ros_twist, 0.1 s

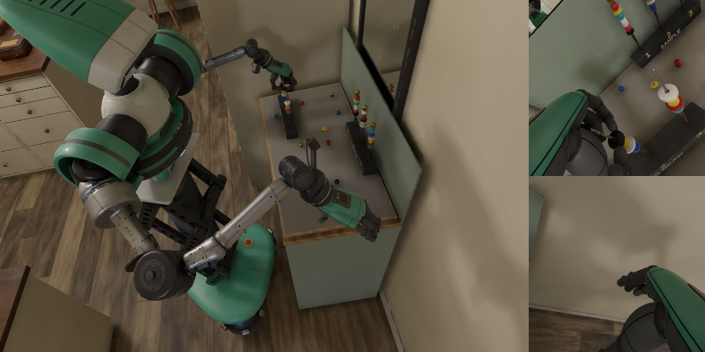R 578 -173 1158, 0 0 -100, 100 0 0, 96, tips 15 -12 123, 21 106 124, 4 106 125, -13 107 122, -28 104 102. L 272 522 975, 1 -1 -100, -99 -17 0, 12, tips 17 -26 107, 18 -63 108, 7 -44 69, -10 -41 61, -22 -40 56. Base. Camera 580 -575 1865, -25 57 -78, 96 23 -14

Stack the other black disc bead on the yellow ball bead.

right_twist: {linear: {x: 0.000, y: 0.000, z: 0.000}, angular: {x: 0.00, y: 0.00, z: 0.00}}
right_gripper: {position: 0.096}
right_thumb: {thumb_x: 0.000, thumb_y: 0.000, thumb_z: 0.000}
right_index: {index_x: 0.000, index_y: 0.000, index_z: 0.000}
right_middle: {middle_x: 0.000, middle_y: 0.000, middle_z: 0.000}
right_ring: {ring_x: 0.000, ring_y: 0.000, ring_z: 0.000}
right_little: {little_x: 0.000, little_y: 0.000, little_z: 0.000}
left_twist: {linear: {x: 0.000, y: 0.000, z: 0.145}, angular: {x: 0.00, y: 0.00, z: 0.00}}
left_gripper: {position: 0.016}
left_thumb: {thumb_x: 0.000, thumb_y: 0.000, thumb_z: 0.000}
left_index: {index_x: 0.000, index_y: 0.000, index_z: 0.000}
left_middle: {middle_x: 0.000, middle_y: 0.000, middle_z: 0.000}
left_ring: {ring_x: 0.000, ring_y: 0.000, ring_z: 0.000}
left_little: {little_x: 0.000, little_y: 0.000, little_z: 0.000}
cmd_vel: {linear: {x: 0.000, y: 0.000}, angular: {z: 0.00}}
